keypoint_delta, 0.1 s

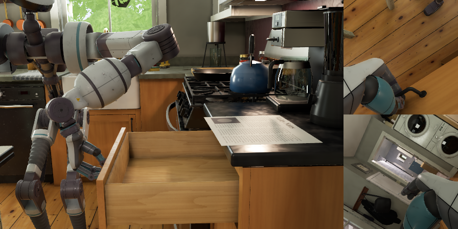R -681 54 997, 93 -6 -35, -36 -3 -93, 119, tips 21 -14 152, 30 130 154, 6 130 155. L -226 436 1126, 87 49 2, 49 -87 0, 0, tips 19 -56 150, 25 -67 154, 5 -62 152. Camera 1198, 0 22 98, 100 2 0

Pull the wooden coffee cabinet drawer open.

R500500501t500500500 L487499499501496499496504499t506476488i504522491m501506496
